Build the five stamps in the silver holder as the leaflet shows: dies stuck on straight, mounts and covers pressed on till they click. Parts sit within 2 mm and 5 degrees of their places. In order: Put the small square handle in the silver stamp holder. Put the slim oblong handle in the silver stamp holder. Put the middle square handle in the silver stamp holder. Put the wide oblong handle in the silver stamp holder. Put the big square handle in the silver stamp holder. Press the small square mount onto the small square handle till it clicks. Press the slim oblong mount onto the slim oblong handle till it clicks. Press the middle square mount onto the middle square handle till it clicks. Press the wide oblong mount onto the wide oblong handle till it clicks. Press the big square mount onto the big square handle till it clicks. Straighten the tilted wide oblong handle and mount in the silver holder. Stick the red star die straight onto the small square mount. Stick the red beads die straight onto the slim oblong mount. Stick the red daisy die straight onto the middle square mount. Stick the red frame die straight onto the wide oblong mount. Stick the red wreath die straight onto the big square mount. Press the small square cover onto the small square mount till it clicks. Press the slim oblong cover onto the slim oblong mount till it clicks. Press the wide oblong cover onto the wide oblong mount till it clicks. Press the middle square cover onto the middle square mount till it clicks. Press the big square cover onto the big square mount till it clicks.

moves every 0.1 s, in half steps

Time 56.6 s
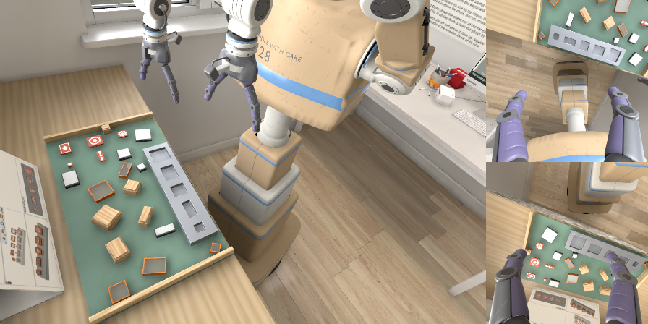C548 R458626431500600500577500436126t500426646i500574647e439537478 L510601381500600500423500564126t500575646i500426647e566523372

R504498500 L504498500
L504494500
Re497496493 L504486500e496492500
R502498501e495492490 L503478502e495484497
Re494488487 L504470500e495476497
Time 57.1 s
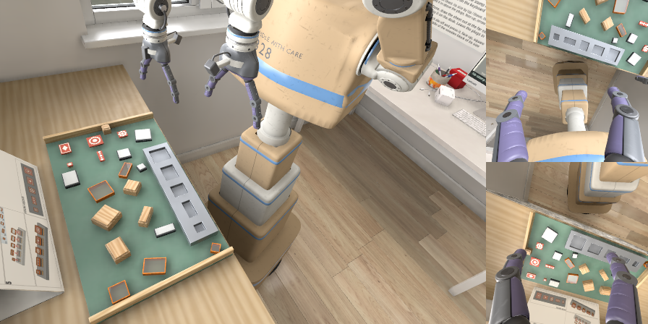C548 R458626431500600500577500436126t500426646i500574647e439536477 L510598381500600500423500564126t500575646i500426647e566521372

Re494488487 L504468500e496474500
R504496500e494488487 L504466500e496474500
Re495490490 L503472502e494480499
L503482502e494488499
hold
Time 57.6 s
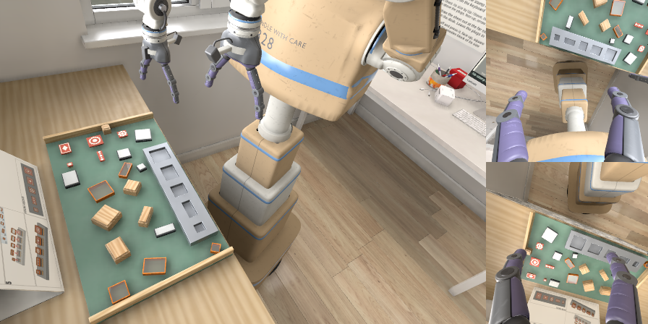C548 R458626431500600500577500436126t500426646i500574647e437533475 L510592381500600500423500564126t500575646i500426647e565515372

hold
hold
hold
hold
B501501506
B504504519
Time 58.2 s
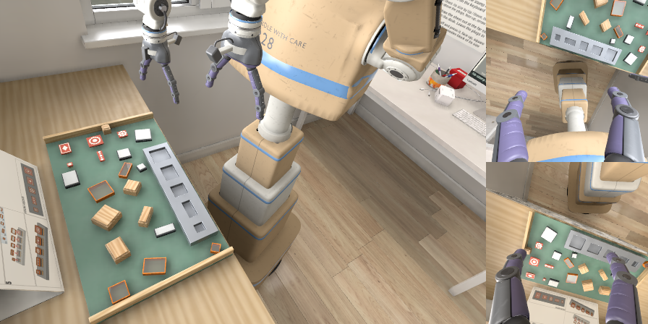C548 R458626429500600500578500437126t500426646i500574647e437533474 L511592380500600500422500563126t500575646i500426647e565515372

B507508534
B509512548
L506498494 B511515560
B513517568
B514518573
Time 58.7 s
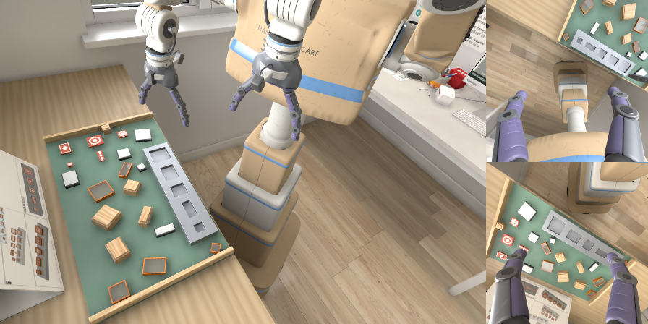C548 R468626401500600500589500454126t500426646i500574647e438533443 L529592362500600500411500546126t500575646i500426647e582515366

B514518574
B513517572
B512515564
B510513554
B508511543
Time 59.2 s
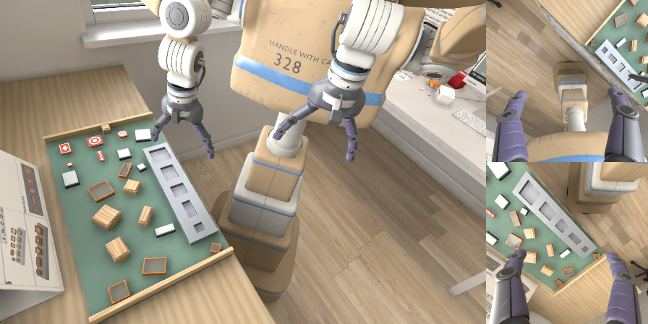C548 R485626372500600500597500475126t500426646i500574647e446533405 L553592349500600500403500525126t500575646i500426647e605515365

B505507527
B503503513
B503502513
B506505526
B511508543
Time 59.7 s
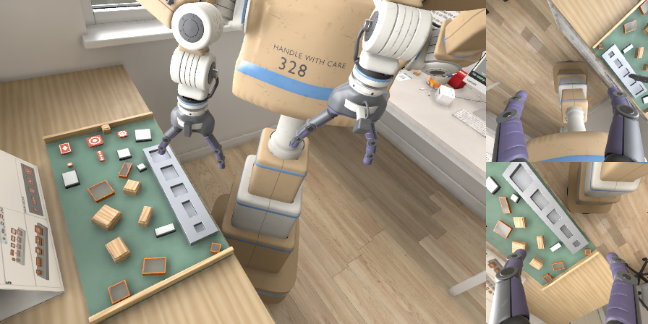C548 R491626363501600500599499484126t500426646i500574647e451533392 L561591346501600500401501516126t500575646i500426647e613515365

B514511557
B515513564
B515513566
B514512560
B512510549
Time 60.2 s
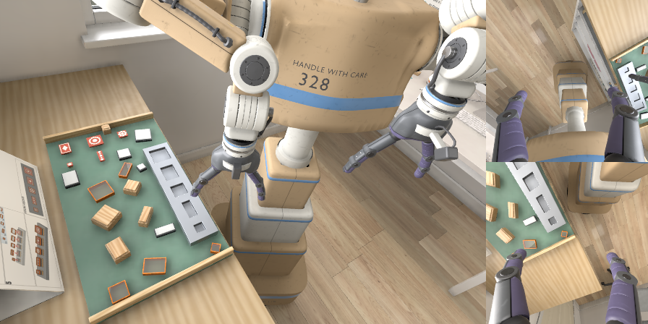C548 R515626339500600500600500506126t500426646i500574647e468533360 L587592338500600500400500494126t500575646i500426647e632515368

B509506534
B504503516
hold
hold
hold
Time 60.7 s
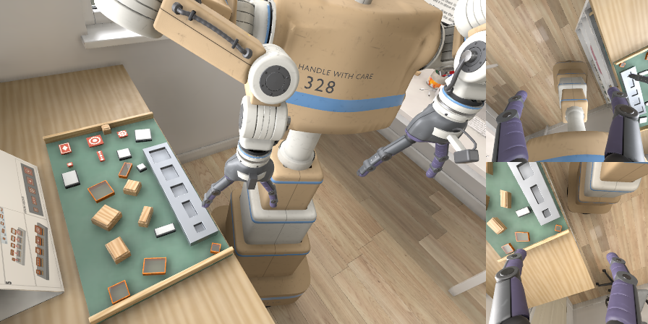C548 R519626335500600500600500510126t500426646i500574647e473533351 L591591337500600500401500490126t500575646i500426647e637515370

hold
hold
hold
hold
hold
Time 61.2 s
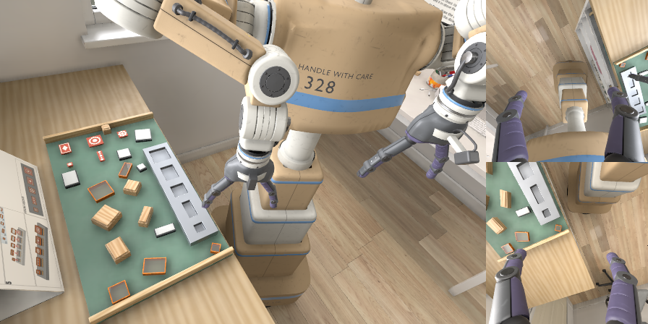C548 R519626335500600500600500510126t500426646i500574647e474533351 L592592337500600500400500490126t500575646i500426647e636515370

E495493
E481475
E468457
E465452
E475466
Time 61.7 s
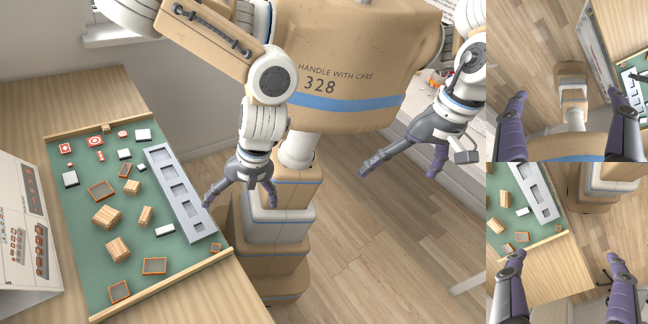C548 R519626335500600500600500510126t500426646i500574647e474533351 L591592337500600500400500490126t500575646i500426647e636515370

hold
hold
hold
hold
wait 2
R501502504t500508500i500492500
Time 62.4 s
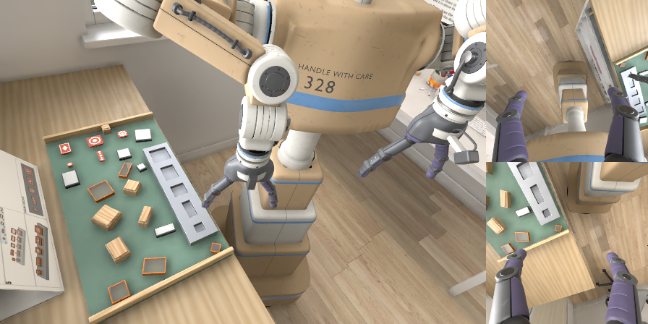C548 R519626335500600500600500510126t500426646i500574647e474533351 L591592337500600500400500490126t500575646i500426647e636515370

R501508504t500512500i500488500
R503516503t500511500i500489500
R503524501t500509499i500490499
R498532505t500507500i500489500
R492540512498498501500i500489500
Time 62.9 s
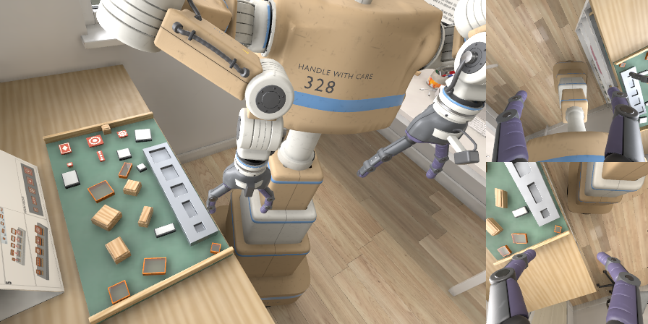C548 R519633335500600500600500510097t500442646i500556647e474537349 L592592337500600500400500490126t500575646i500426647e636515370

R474546527498496501500t500506500i500488500
R457550543500494500500t500506500i500489500
R441552558500492500500t500507500i500489500
R432552566500492500500t500508500i500488500e430558530
R427552570500492500500t500508500i500488500e422564542
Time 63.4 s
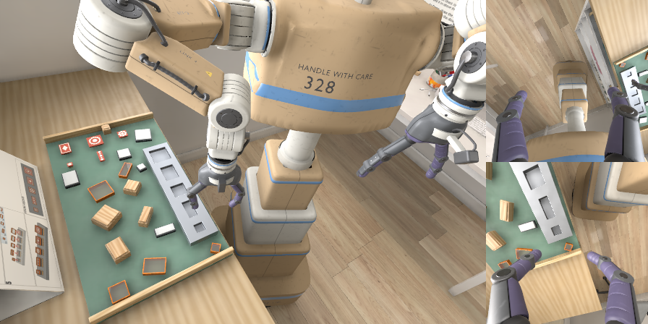C548 R505647348500600500599500516071t500452646i500539647e462548353 L591592337500600500400500490126t500575646i500426647e636515370

R427552570498492501500t500508500i500488500e421572555
R427552570498492501500t500508500i500488500
R429548569500492500500t500508500i500495500
R429540569500492500500t500511500i500495500e429552602 Le496500500
R427536570501492502500t500512500e433548619
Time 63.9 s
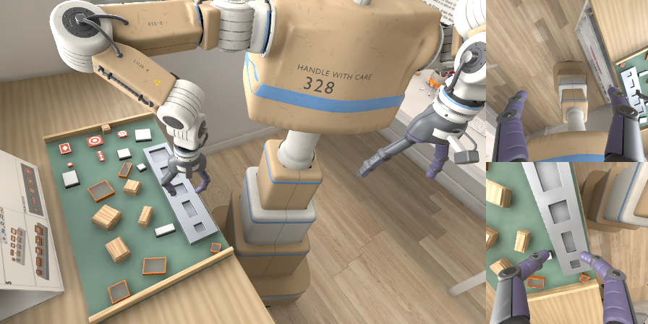C548 R485661366501600500597499523045t500465646i500528647e442564373 L591592337500600500400500490126t500575646i500426647e637515370

R425532571499492503500t500502500
R425528571499494503500t500509498i500484496
R427524570500492500500t500504500i500499500
R427520570500492500500t500513497i500485495
R428516568498492501500t500501501i500507502
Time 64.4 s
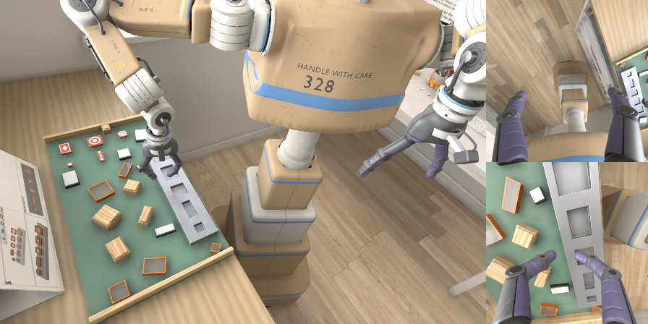C548 R465668384500600500595500530023t500477645i500517645e432568410 L591592337500600500400500490126t500575646i500426647e637515370

R429514569498492501500i500506501
R429512569501492502500
R425510571501492502500
R426508568498492501500
R425506571498492501500
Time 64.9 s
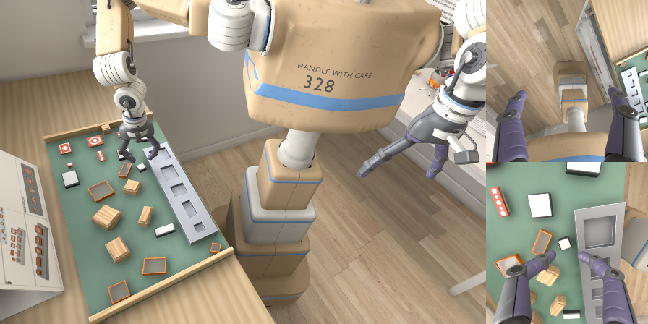C548 R446672401501600500593499536034t500474646i500525646e437563438 L591592337500600500400500490126t500575646i500426647e637515370

R427504570498492501500
R428504568501492502500
R428504568501490502500
R428502568499492503500e513492523
R427500570498492501500e512498519
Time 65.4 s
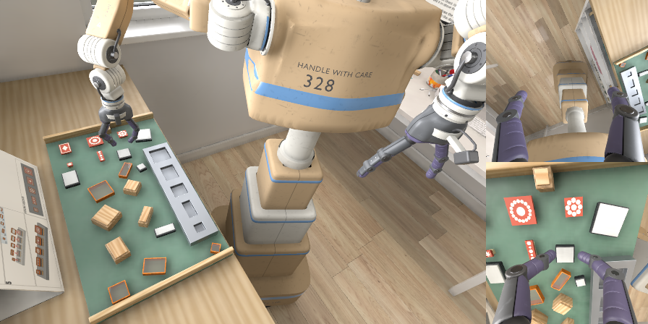C548 R426673419500600500590500543034t500474646i500525646e442559448 L591591337500600500400500490126t500575646i500426647e637515370

R425500571500492500500e506502510
R428500568501492502500
R433498563501492502500
R444498555501492502500e496514495
R460496540501494502500
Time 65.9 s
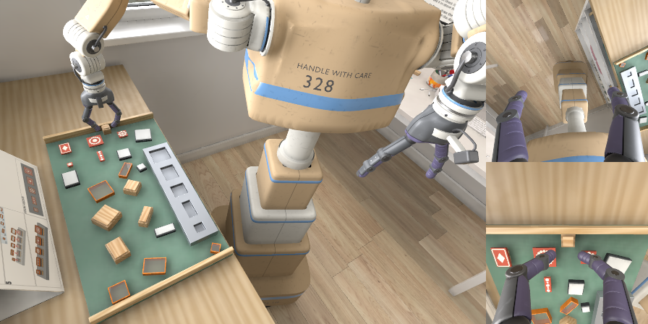C548 R409674434501600500587500549034t500474646i500525646e443560448 L591592337500600500400500490126t500575646i500426647e637515370

R479496523501496502500
hold
R501498504
R501498502
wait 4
R503496503
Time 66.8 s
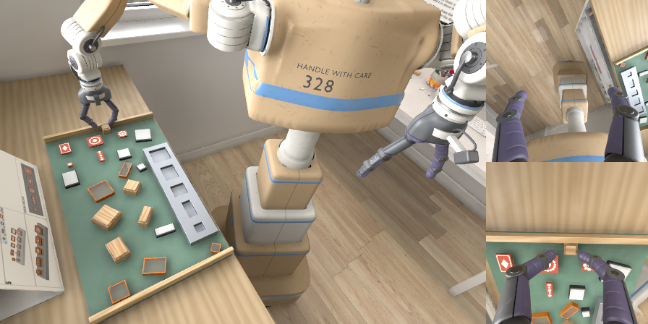C548 R407674436500600500586500551034t500474646i500525646e442561448 L591592337500600500400500490126t500575646i500426647e637515370

R505494502
hold
hold
hold
R508498503500498500500
R513500506497496499500
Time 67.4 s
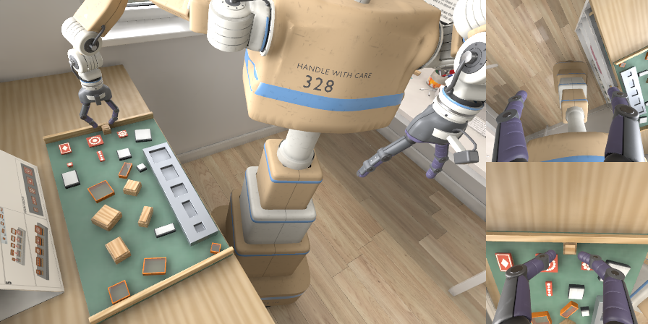C548 R407673436500600500586500551034t500474646i500525646e443560448 L591592337500600500400500490126t500575646i500426647e637515370

R513508506
R510516504500498500500
R505520502
R503520501
R503514501
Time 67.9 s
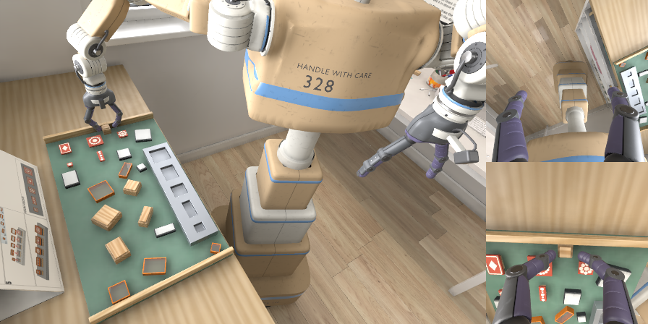C548 R409678437500600500585500553034t500474646i500525646e443564448 L591592337500600500400500490126t500575646i500426647e637515370

R503506501
hold
hold
Rt500506500i500495500
hold
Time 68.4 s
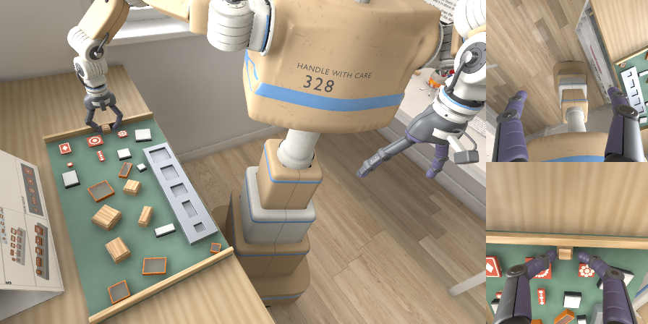C548 R409679437500600500585500553030t500477646i500523646e442564448 L591592337500600500400500490126t500575646i500426647e637515370

Rt500506500
Rt500506500i500495500
Rt500506500i500495500
Rt500501500i500499500
Rt500510496i500485495
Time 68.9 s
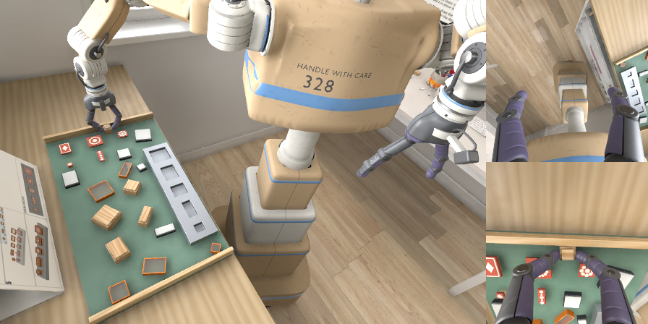C548 R409679437500600500585500553022t500481647i500520647e442564448 L591592337500600500400500490126t500575646i500426647e637515370

Rt500519491i500472487
Rt500526487i500463480
R501486502i500465480
R501474502t500525487i500464480
R503462503
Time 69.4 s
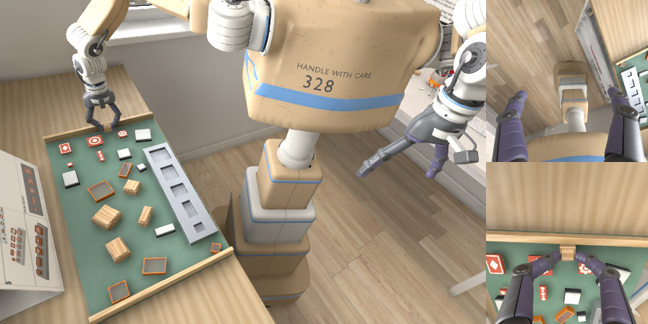C548 R409676437500600500585500553018t500484646i500518646e443563449 L591592337500600500400500490126t500575646i500426647e637515370

R506456500
R518460486
R534468471
R555478448
R572486432e504494505
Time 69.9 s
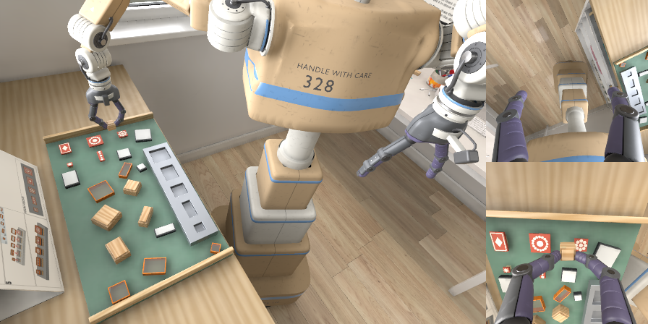C548 R418668429500600500585500553018t500484646i500519646e445554450 L591592337500600500400500490126t500575646i500426647e637515370

R583494422
R586498418
R586502418
R586506418
R588508418e467532444
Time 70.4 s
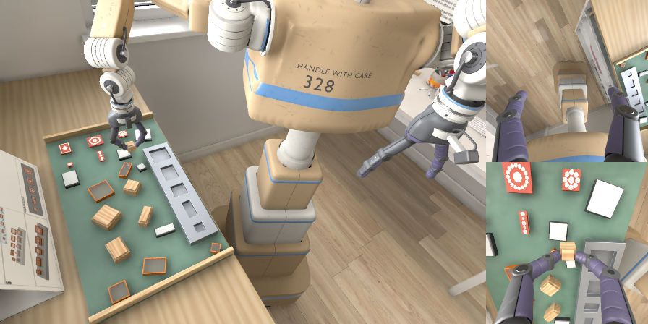C548 R439669407500600500585500552018t500484646i500518646e441557445 L591592337500600500400500490126t500575646i500426647e636515370

R584508419e464538431
R586506418
R586504418
R585502421
R583498422
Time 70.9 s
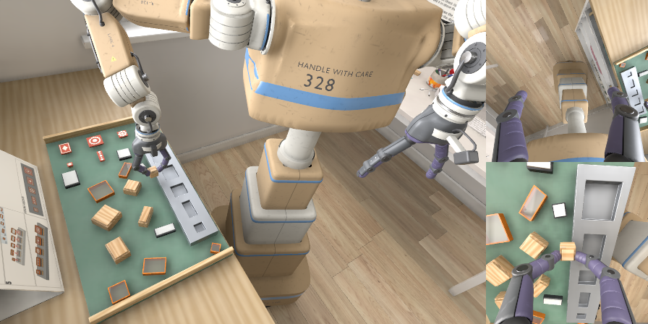C548 R461671386500600500585500553018t500484646i500519646e432565419 L591592337500600500400500490126t500575646i500426647e637515369

R587496420
R586494418e517526349
R585492421e534528359
R585492421e549522364
R588494419e561514368
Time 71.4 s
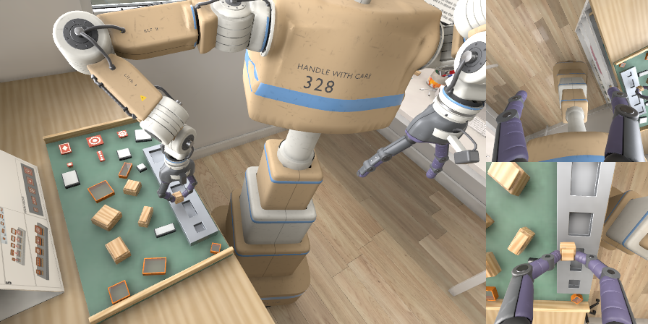C548 R483670364500600500585500553018t500484646i500519646e438571381 L591591337500600500400500490126t500575646i500426647e637515370

R585494421e572510383
R579496428e569506403
R567496437e563502425
R547498455
R529502476
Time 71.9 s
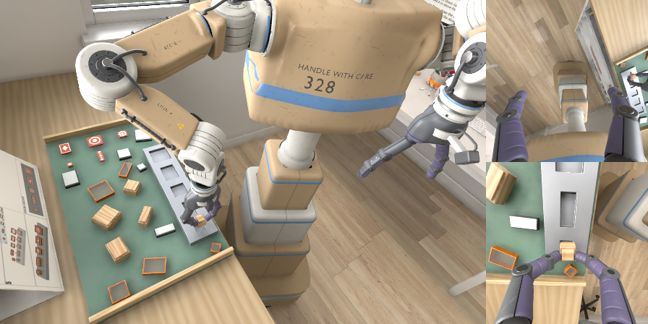C548 R499670348500600500585500552018t500484646i500519646e454573358 L592592337500600500400500490126t500575646i500426647e637515370

R514506492
R504508500
R501504502
R501502502
hold
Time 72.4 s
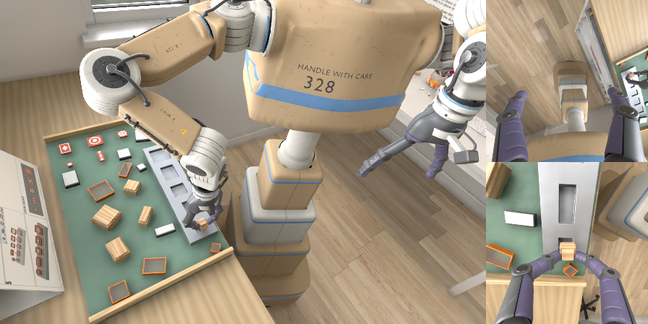C548 R500672347500600500585500553018t500484646i500519646e456574356 L591592337500600500400500490126t500575646i500426647e637515370

hold
hold
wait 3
R497498503500504500500
R495500504500506500500
R495502504501506497500
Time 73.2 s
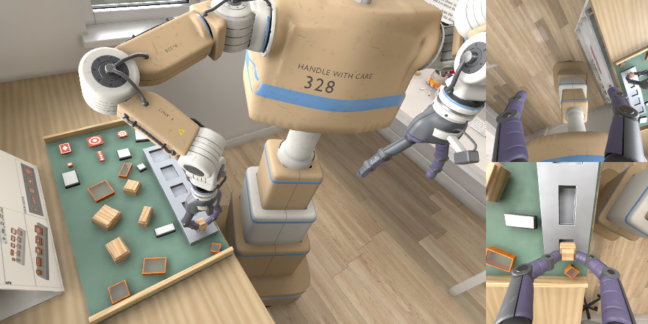C548 R499673347501600500586499550018t500484646i500519646e455574357 L591592337500600500400500490126t500575646i500426647e637515370

R497504503
R499506503
R501508504
R503508503
R503508503
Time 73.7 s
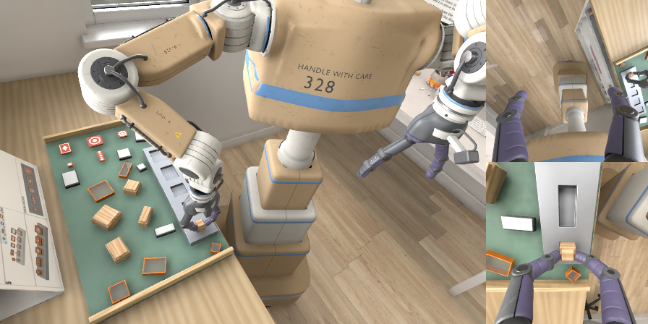C548 R499675347502600501587498549018t500483646i500518646e454575358 L591592337500600500400500490126t500575646i500426647e637515370

R503510503
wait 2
Rt500519492i500472487
R503496503t500507498i500490497
Rt500499500i500501500
R503494501t500497500i500503500
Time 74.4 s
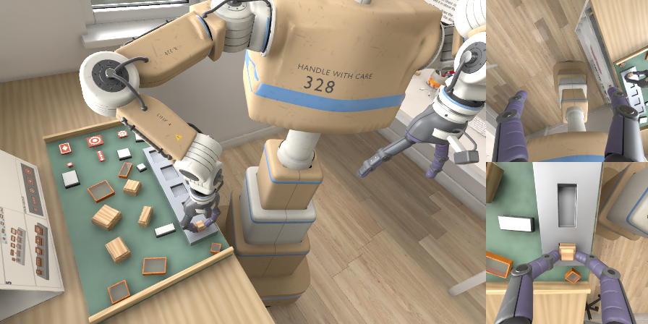C548 R499676347501600501587498550022t500481646i500520646e455576358 L591592337500600500400500490126t500575646i500426647e637515370

R501488502499500503500t500496500i500505500
R501478502t500493500i500506500
R497470503499504503500
R487466505498510501500t500495500
R463472510500522500500
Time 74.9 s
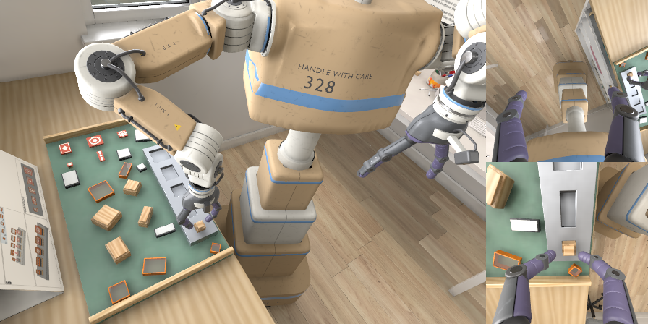C548 R497670348500600499589500545035t500474646i500526646e453574359 L592592337500600500400500490126t500575646i500426647e637515370

R436482517500534500500
R409492521500540500500
R396500524500540500500
R394508525501538502500
R397514524501538502500
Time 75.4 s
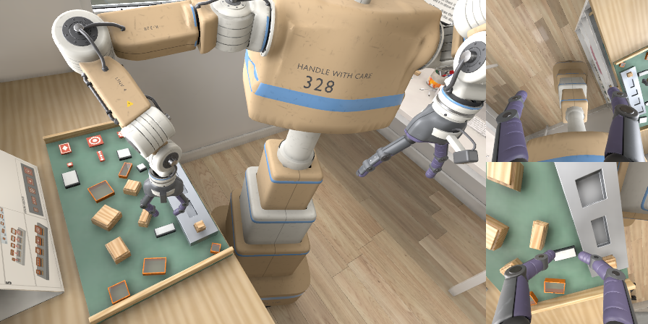C548 R472671353500600500599500512036t500473646i500526646e439571379 L591591337500600500400500490126t500575646i500426647e637515370

R415514519500538500500
R441512513500534500500
R467506509499524503500
R487502505499512503500
hold
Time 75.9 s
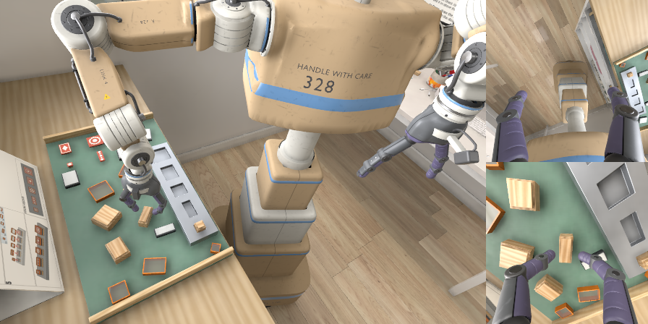C548 R460673355500600500600500490036t500473646i500526646e435570389 L592592337500600500400500490126t500575646i500426647e637515370

hold
R503496503500500500500
hold
R503498501
R502508499
R500518500
R500522500
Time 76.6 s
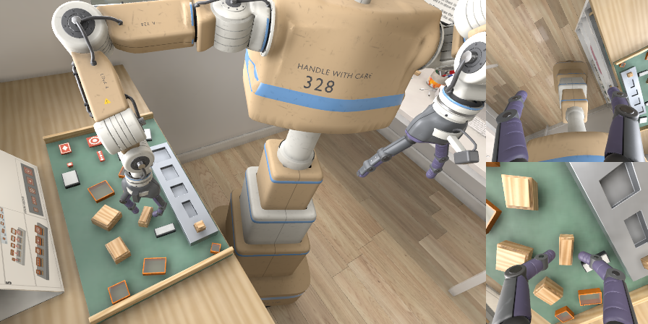C548 R460676355500600500600500490036t500473646i500526646e435570388 L591592337500600500400500490126t500575646i500426647e637515370

R503520501
R503512503
R501506504
hold
R503498501
hold
Rt500505500i500496500
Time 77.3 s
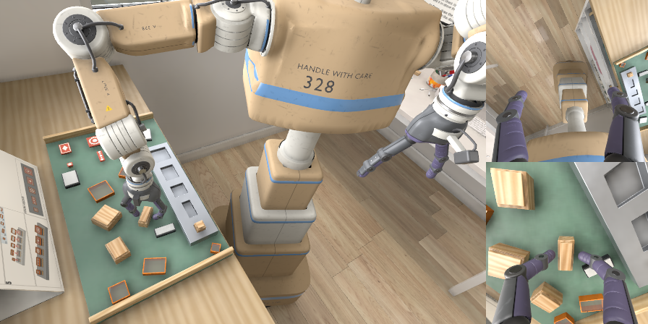C548 R460679355500600500600500490036t500473646i500526646e436572386 L591592337500600500400500490126t500575646i500426647e637515370

hold
Rt500505500i500496500
Rt500505500i500496500
Rt500505500i500496500
Rt500505500i500496500
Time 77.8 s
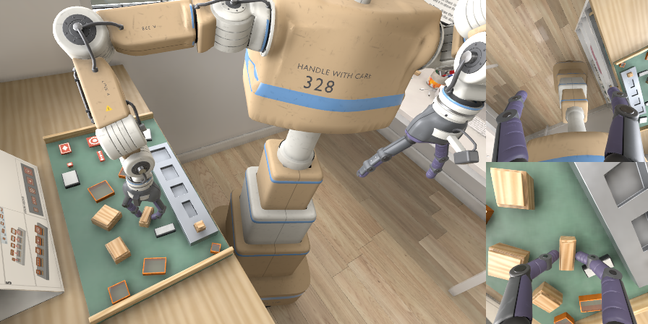C548 R460679355500600500600500490024t500480646i500521646e436572386 L591592337500600500400500490126t500575646i500426647e637515370

Rt500501500i500496500
Rt500509497i500487496
Rt500518491i500474488
Rt500526486i500465480
R501492502t500525487i500466481
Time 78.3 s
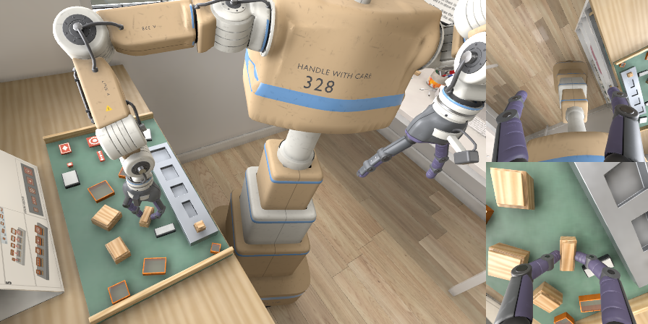C548 R460679355500600500600500490018t500483645i500518646e436572386 L591592337500600500400500490126t500575646i500426647e637515370

R501486502t500525488i500465481
R503478503500496500500
R506470504500492500500
R520464507500484500500
R537462511500474500500
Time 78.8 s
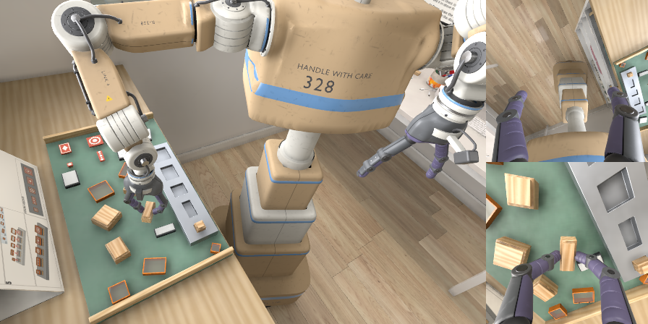C548 R463673355500600500600500499018t500484645i500518646e435570388 L591592337500600500400500490126t500575646i500426647e637515370

R553468515500468500500
R568476520500464500500e514498464
R575484520500464500500
R575490522500464500500
R572498523502464499500
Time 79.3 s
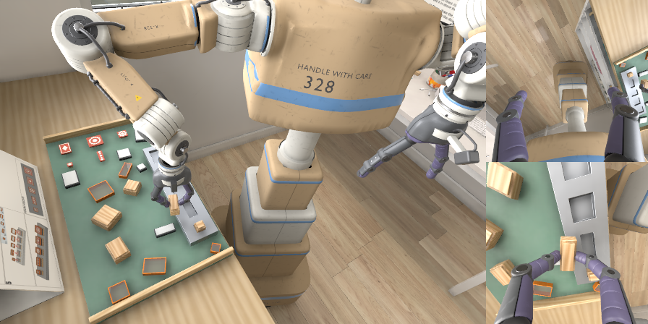C548 R480669360500600499595500530018t500484645i500518646e438570380 L592592337500600500400500490126t500575646i500426647e637515370

R564504520502464499500
R552506516500466500500
R535508512500474500500
R520510507500482500500
R508510503
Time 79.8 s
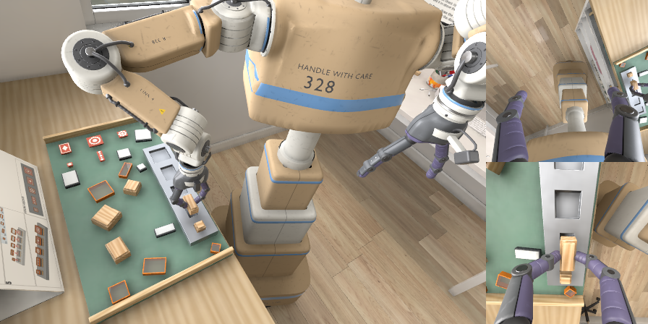C548 R490672363500600500585500552018t500484645i500518646e444574369 L591592337500600500400500490126t500575646i500426647e637515370

R501506502
R501502502
hold
hold
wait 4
R499500503
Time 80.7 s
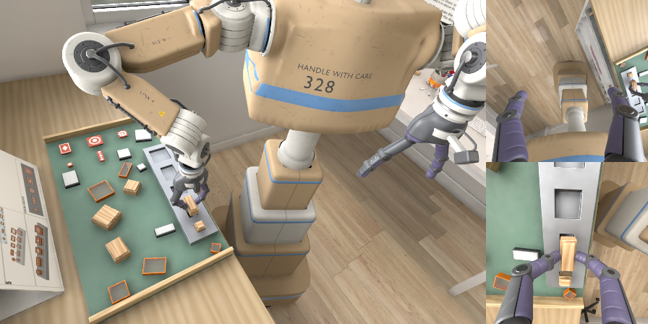C548 R490673363500600500585500552018t500484645i500518646e445575369 L591592337500600500400500490126t500575646i500426647e637515370

R497504503
R499506503
R501508502
R501510502
R501510502
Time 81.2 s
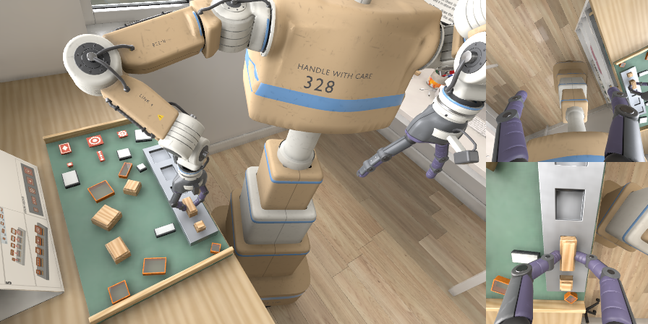C548 R489675362500600500585500552018t500484645i500518646e445576370 L591592337500600500400500490126t500575646i500426647e637515370

R503506503
R503502503
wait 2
R501498502t500512495i500481492
R501496502t500499500i500499500
Rt500498500i500502500
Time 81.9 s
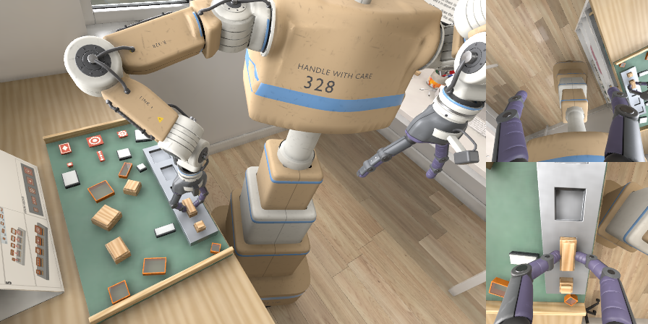C548 R489676363500600500585500552020t500482645i500519646e445576370 L591592337500600500400500490126t500575646i500426647e637515370

R503496503t500496500i500504500
R503488503t500495500i500505500
R501480502t500494500i500506500
R497470503500504500500i500503500
R490466506500510500500t500493500i500506500
